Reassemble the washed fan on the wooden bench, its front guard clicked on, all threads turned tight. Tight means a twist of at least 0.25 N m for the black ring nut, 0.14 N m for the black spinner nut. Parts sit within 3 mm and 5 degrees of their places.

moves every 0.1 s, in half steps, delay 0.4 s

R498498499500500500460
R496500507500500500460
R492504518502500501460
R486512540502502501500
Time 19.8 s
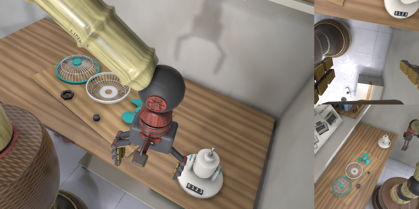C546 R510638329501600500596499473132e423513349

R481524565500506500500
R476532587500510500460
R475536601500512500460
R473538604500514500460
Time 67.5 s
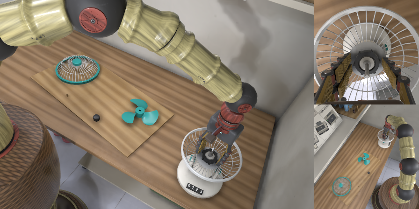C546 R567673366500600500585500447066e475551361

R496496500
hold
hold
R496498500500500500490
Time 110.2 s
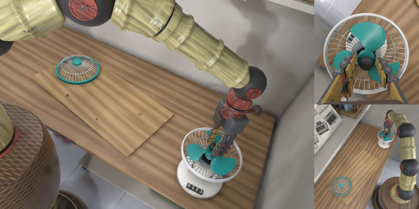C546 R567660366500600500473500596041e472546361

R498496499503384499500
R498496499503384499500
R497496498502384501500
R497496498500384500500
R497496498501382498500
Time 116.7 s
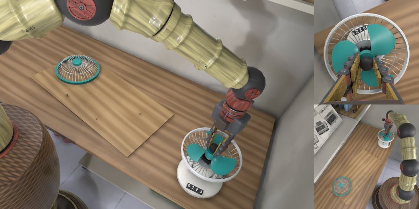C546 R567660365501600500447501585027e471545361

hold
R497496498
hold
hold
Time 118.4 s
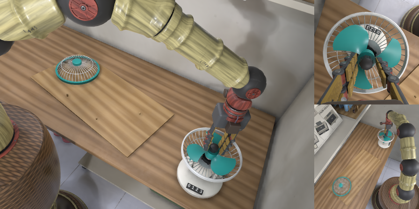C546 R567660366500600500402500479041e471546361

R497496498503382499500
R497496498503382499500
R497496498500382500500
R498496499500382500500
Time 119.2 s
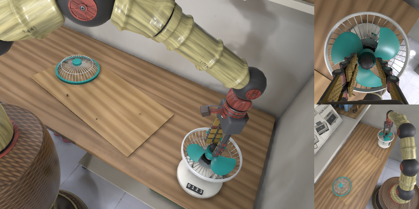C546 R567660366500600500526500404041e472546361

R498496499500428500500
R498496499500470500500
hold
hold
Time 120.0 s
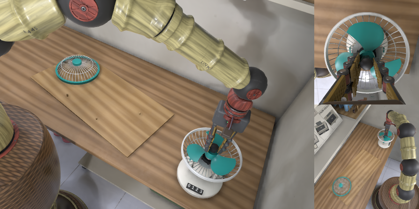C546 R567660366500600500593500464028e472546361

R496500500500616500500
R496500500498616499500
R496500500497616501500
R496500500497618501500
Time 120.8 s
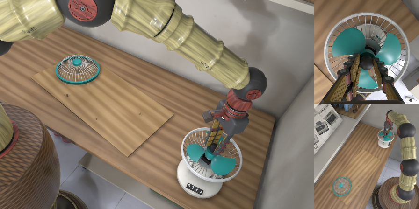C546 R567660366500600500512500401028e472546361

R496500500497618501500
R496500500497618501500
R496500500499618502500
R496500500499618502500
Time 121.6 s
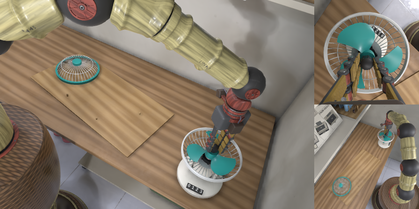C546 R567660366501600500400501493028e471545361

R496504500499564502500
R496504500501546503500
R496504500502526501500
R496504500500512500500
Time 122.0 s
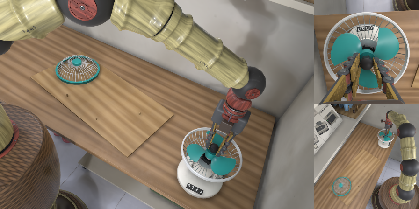C546 R567660366501600500419501558028e472546361

hold
hold
R496500500500504500513
R496498500
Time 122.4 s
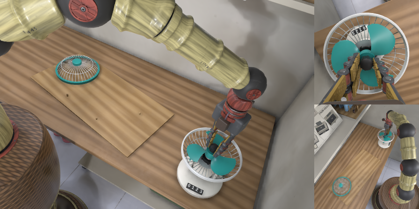C546 R567660366500600500432500573028e472546361

R496496500
hold
hold
hold
hold
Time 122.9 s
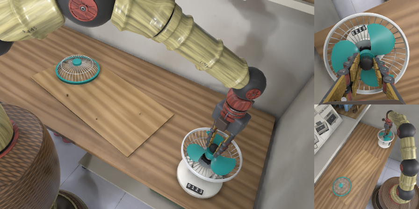C546 R567660366500600500433500574034e472546361

hold
hold
R498484499500500500523
R495470502500498500500
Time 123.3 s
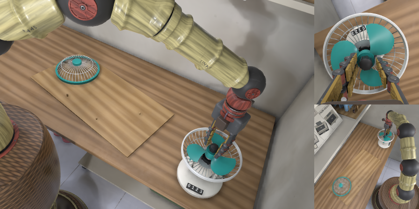C546 R567660366500600500433500574041e471546361

R479452516500494500500
R458448534500490500500
R435464558500486500500
R419490574500486500500
R412510579502486501500
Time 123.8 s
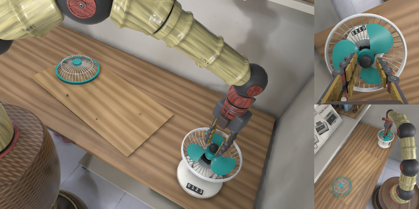C546 R566656367500600500432500573044e469543361

R413512580502484501500
R413516577502484501500
R412516579500484500500
R410516578502486501500
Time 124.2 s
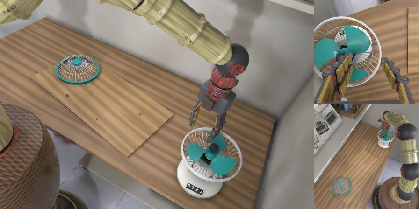C546 R551652380501600499425501567064e459534367

R410516578501484503500
R412516579501484503500
R412518579502484501500
R412516579502486501500
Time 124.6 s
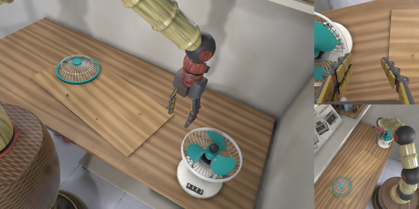C546 R534656397501600500418501558064e449529373

R413516577502486501500
R412516579502484501500
R412518579502484501500
R412518579502484501500
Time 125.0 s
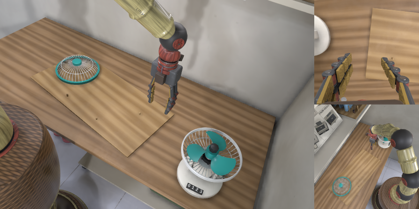C546 R517660413500600500413501549064e441527380

R413518577502486501500
R414516578502486501500
R412516579502486501500
R412516579502484501500
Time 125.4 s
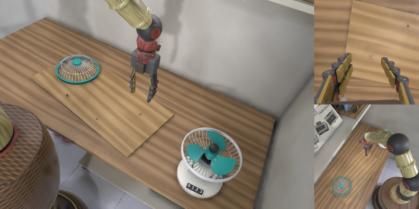C546 R500665429500600499408501539064e434526386

R413516580502484501500
R413518580502484501500
R413518580502484501500
R413518580502484501500
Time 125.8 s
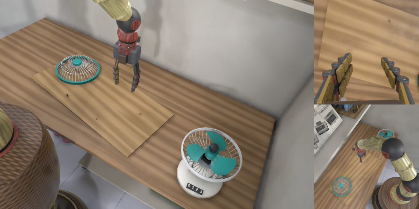C546 R482669445501600500404501529064e427526394

R413516580502486501500
R413516580502486501500
R413516580502484501500
R415518581502484501500
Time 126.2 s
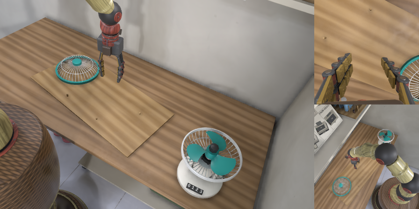C546 R465673461501600499402501518064e422528402

R415518581501484503500
R415518581501484503500
R416516579502486501500
R420516576502486501500
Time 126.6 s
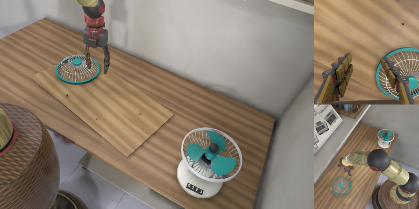C546 R448677477501600499400501508064e415532412

R425516572502484501500
R437518559502484501500
R451518546503484502500
R470516529503486502500
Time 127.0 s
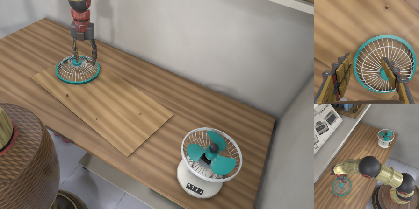C546 R431681494501600499400501498064e409537423

R487512515502490501500
R495506504502494501500
hold
R501496498
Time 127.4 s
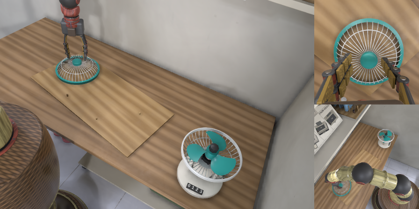C546 R420685504501600499401500487064e404542430

hold
hold
hold
hold
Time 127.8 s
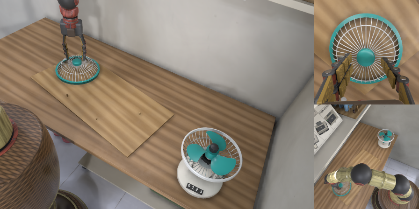C546 R419686505500600500401500484064e404543431

R506498497
hold
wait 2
R501508498
R501520498
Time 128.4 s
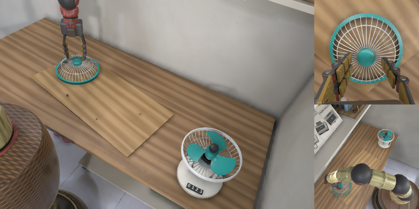C546 R420686505500600500401500484064e404543431

R502530497
R501528498500500500460
R501520498500500500460
R499512497500500500460
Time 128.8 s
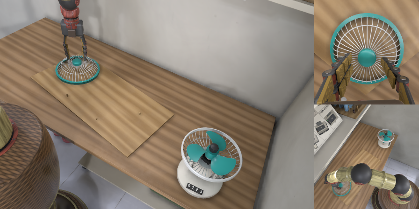C546 R420689504500600500401500484064e404544432

Re504502514
R500498496502500501460
R502496497502500501460
R504496498500500500460
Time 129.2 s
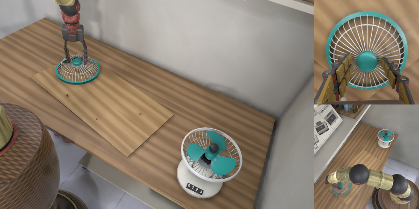C546 R420694505500600500401500484062e405547434

R501496498500500500490
R501496498500500500490
R501496498500500500490
hold
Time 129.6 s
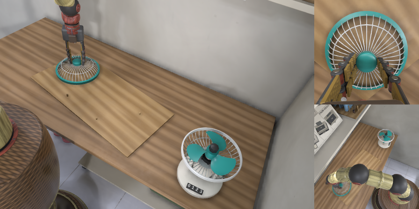C546 R420694504500600500401500484044e405547434

hold
R502484497
R504468493
R520446481
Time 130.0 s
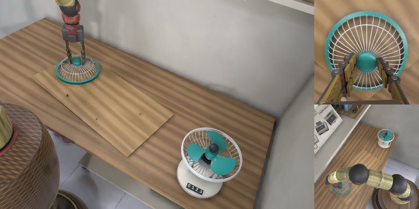C546 R420694505500600500401500484043e405547435

R538434462
R561438440
R577452424
R586462418
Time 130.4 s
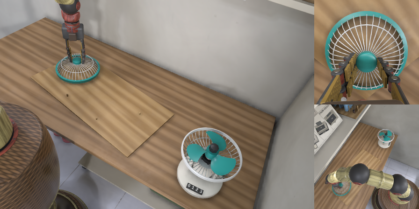C546 R421689503500600500401500484043e405544432

R587464420
R587462420
R585462419
R586462418
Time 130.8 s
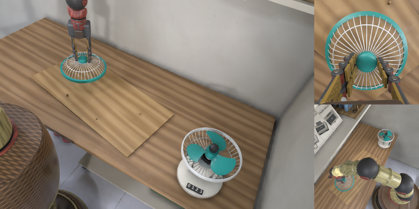C546 R435679490500600501401500484043e411535420

R586464418
R585462419
R585462419
R585462419
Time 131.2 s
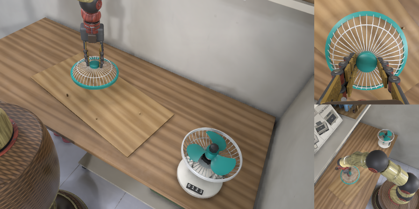C546 R452672474500600500401500484043e417528408

R586464418
R585464419
R585462419
R587462420500500500500
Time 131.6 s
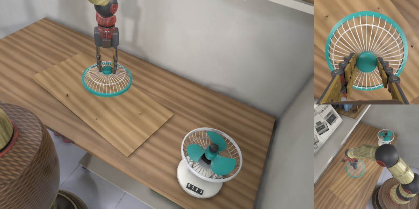C546 R469665458500600500401500484043e421524398

R587460420
R585462419
R583462418
R584462421496500495500
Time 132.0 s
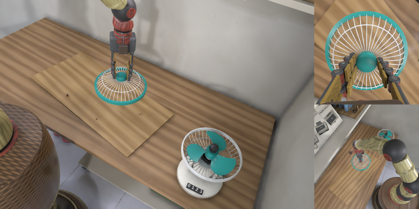C546 R486658442499600501401500484043e426522389

R585462419494500494500
R585462419492500491500
R586462418489500487500
R586464418486500485500
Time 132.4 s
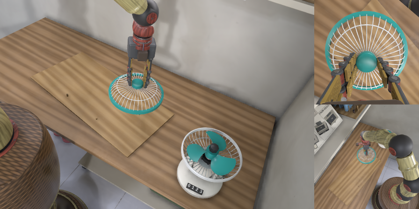C546 R503651426500600500401500484043e430521382

R586468418486500485500
R588478419487500486500
R589486417490500490500
R589494415492500493500
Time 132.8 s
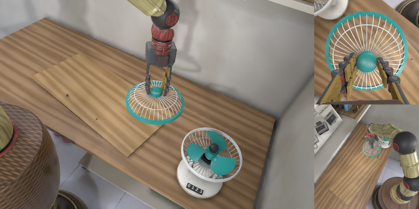C546 R521645409506600494401505484043e434521377

R589494415
R589496417501500498500
R586496418505500503500
R582496420512500511500
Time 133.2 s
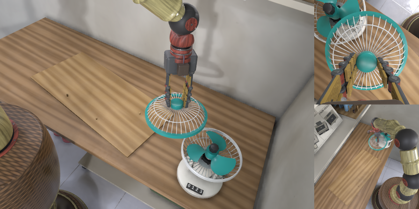C546 R538642393512598487402510484043e442523374

R576500426518500517500
R565504438516500516500
R548510451512500511500
R527512472
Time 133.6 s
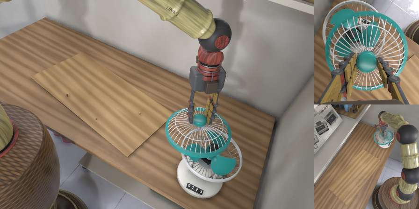C546 R556642377509599491402507484043e455530367

R511510485
R501504494
hold
hold
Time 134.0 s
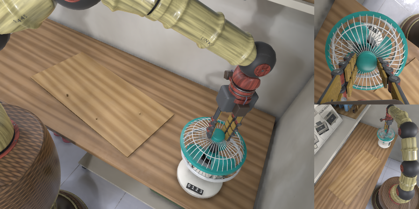C546 R567645366499600500401499484043e468540361

hold
hold
R494496499
hold
